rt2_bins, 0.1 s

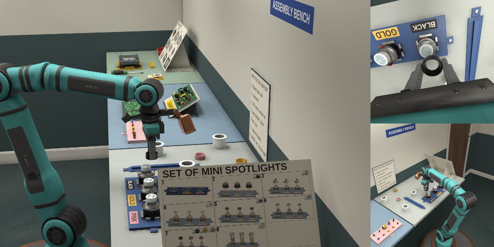R 384 -151 120, 1 1 -100, 2 100 1, 42. Base. Camera 118 -1952 858, 20 92 -33, 98 -21 -1

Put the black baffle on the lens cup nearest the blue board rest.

0 125 127 124 128 128 128 177 128 128 128
